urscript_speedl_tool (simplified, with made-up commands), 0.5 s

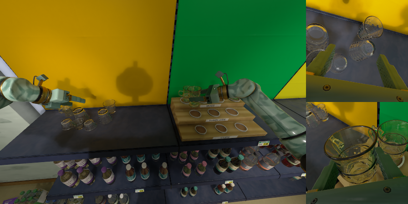R 221 308 465, -74 47 48, 53 -2 84, 63. L -395 316 417, 27 73 63, 95 -29 -7, 75. Base. Camera 499, 0 60 80, 100 0 0

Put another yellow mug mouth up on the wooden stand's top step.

right: speedl(in_tool([-0.052, 0.188, -0.083, -0.17, 0.36, 0.10]), a=5)
right: rq_move(133)
left: speedl(in_tool([0.049, -0.223, 0.033, 0.34, 0.22, 0.12]), a=5)
left: rq_move(81)
set_base([0.000, 0.000, 0.000])
